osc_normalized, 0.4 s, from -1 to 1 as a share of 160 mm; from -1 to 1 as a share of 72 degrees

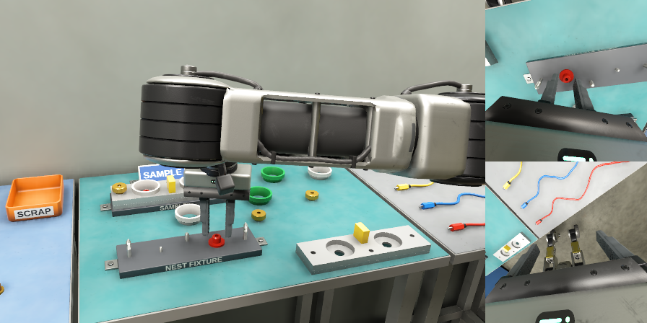R 388 -110 279, 0 0 -100, 0 -100 0, 110. L 260 508 46, 0 0 -100, 0 100 0, 30. Base. Camera -422 438 491, 91 4 -41, 6 -100 4

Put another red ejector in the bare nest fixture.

[0.000, 0.000, 0.000, 0.000, 0.000, 0.000, -1.00, 0.291, 0.002, 0.247, -0.002, -0.021, 0.053, 0.24, 0.000, 0.000, 0.000]
